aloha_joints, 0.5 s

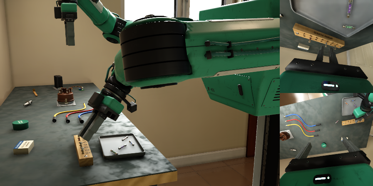R joints 98 49 -69 99 100 -115 53, 564 -289 1108, 0 0 -100, 0 100 0, 110. L joints 88 8 -102 108 49 -97 118, 552 -41 859, 62 17 -76, -26 96 0, 18. Torso joints 551. Camera 625 683 1117, -30 -93 -20, -95 30 -1
[1.542, 0.135, -1.788, 1.888, 0.847, -1.701, 2.058, 0.16, 1.710, 0.858, -1.208, 1.722, 1.744, -2.015, 0.919, 1.00, 0.551]

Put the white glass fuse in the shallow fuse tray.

[1.516, 0.125, -1.817, 1.865, 0.817, -1.677, 2.069, 0.16, 1.707, 0.860, -1.209, 1.725, 1.743, -2.012, 0.919, 1.00, 0.553]
